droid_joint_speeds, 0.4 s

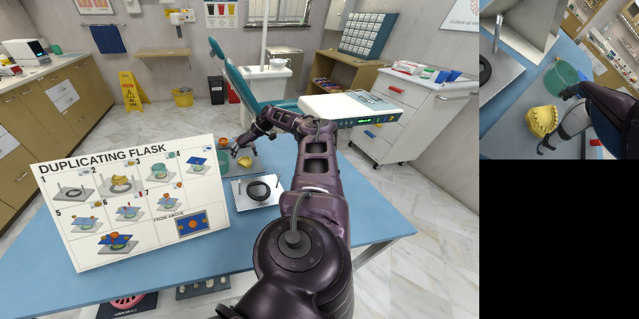R joints 67 84 -83 51 137 -69 -86, 385 -565 54, 0 1 -100, 77 64 0, 81, tips 13 -10 104, 20 87 105, 5 89 105, -8 34 55, -18 33 50. Torso joints 621. Base. Head -57 41. Camera 95 -74 530, 41 -63 -66, -84 -54 0

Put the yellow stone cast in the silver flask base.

[-0.11, -0.04, -0.02, -0.05, 0.08, 0.08, -0.10, 0.18, 0.000, 0.014, 0.000, 0.000, -0.012, 0.000, 0.000, -0.012, 0.000, 0.000, 0.000, 0.000, 0.000, 0.000, 0.000, 0.000, 0.000, 0.000, 0.000, 0.00, 0.00]
